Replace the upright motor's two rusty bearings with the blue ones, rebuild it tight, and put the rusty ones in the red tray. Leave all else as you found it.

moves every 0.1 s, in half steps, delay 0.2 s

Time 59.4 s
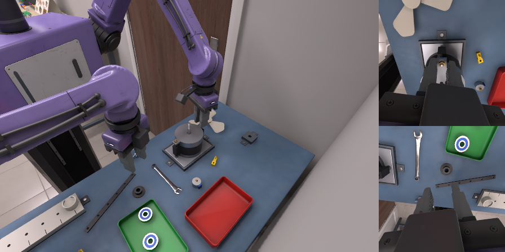C543 R463601329500600500456500410035e410541265 L508611378500600500542500409020e462499420

L500500500500676500500
L502500500500676500500e548546576
L500500500500674500500
L502498500498674500500
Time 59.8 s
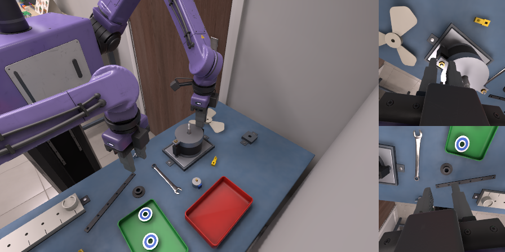C543 R463601329500600500456500410035e410541264 L508611378500600500456500410020e470504431

L502498500498674500500e541558567
L502500500500674500500
L502500500500674498500
L502500500500674498500e531560549
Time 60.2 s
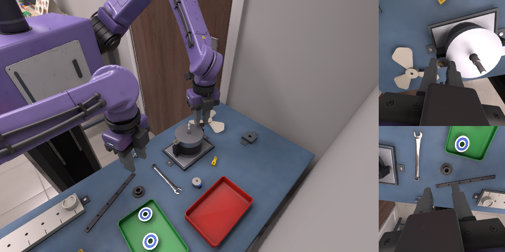C543 R463601329500600500456500410035e410541265 L508611378500600500403500478020e476511442

L500500500500674498500
L500500500500674500500
L500500502500674500500e521558535
L500500500500676500500
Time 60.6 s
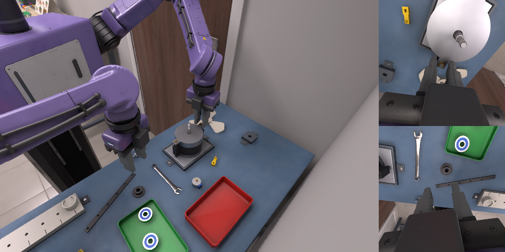C543 R463601329500600500456500410035e410541265 L508611378500600500421500561020e481520449

L500498500500676500500
L500500500500676500500e515552524
L500500500500674500500
L500500500500674500500
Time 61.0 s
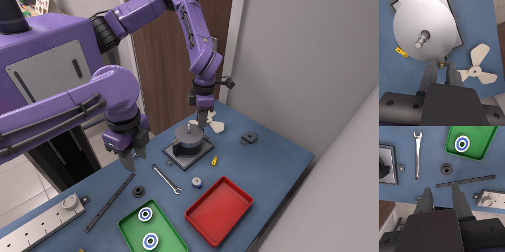C543 R463601329500600500456500410035e410541265 L508611378500600500498500600020e484528454

L502500500500674500500e512548518
L500504500500646500500
L500508500500604500500
R500500500 L500510500500560500500
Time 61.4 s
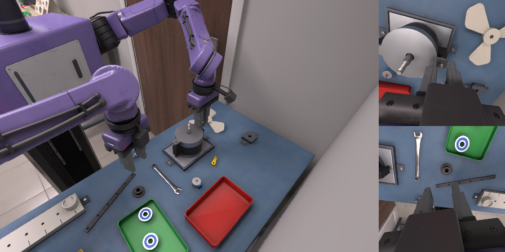C543 R463601329500600500456500410035e410541265 L508611378500600500576500565020e486535456

hold
L500504500500512500500
hold
hold
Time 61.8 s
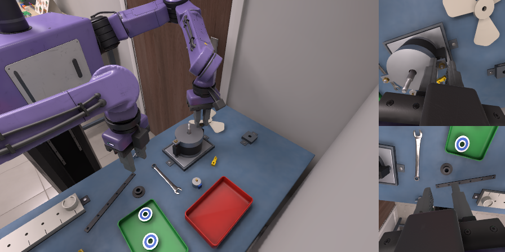C543 R463601329500600500456500410035e410540265 L508612378500600500597500525020e487539457

hold
L500500502500500500480
hold
hold
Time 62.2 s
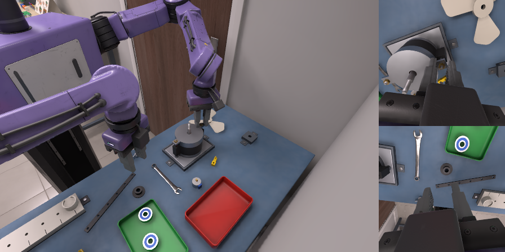C543 R463601329500600500456499410035e410540265 L508612378500600500597500523020e487539457

hold
L500500500500498500500
L500500500500466500500
L500500500498420500500
L500500500498374500500e493472493
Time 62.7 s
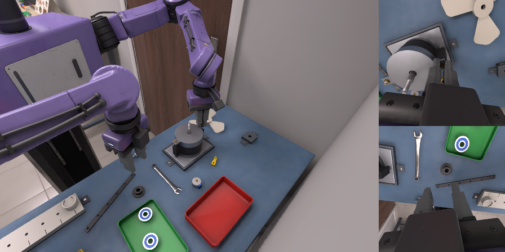C543 R463601329500600500456500410035e410540265 L508612378500600500597500524009e487539457

L500500502500348500500
L500500502500336500500
L500500502500332500500e490458484
L500500502500330500500
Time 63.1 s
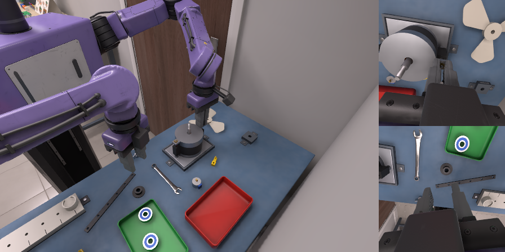C543 R463601329500600500456499410035e410541265 L508612378500600500568500573009e486535457

L500500502500330502500
L500500502500330502500e485452478
L500500502500330502500
L500500502500330500500
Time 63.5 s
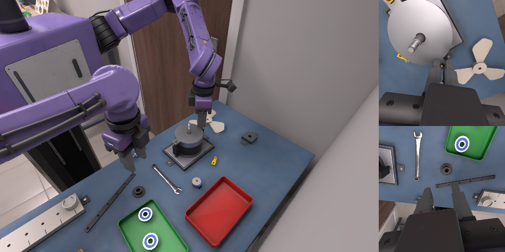C543 R463601329500600500456500410035e410540265 L508612378500600500489500599009e485529454

L498500502500330500500e477446466
L498500502500330500500
L498500502500330500500
L498500502500330502500e470444453
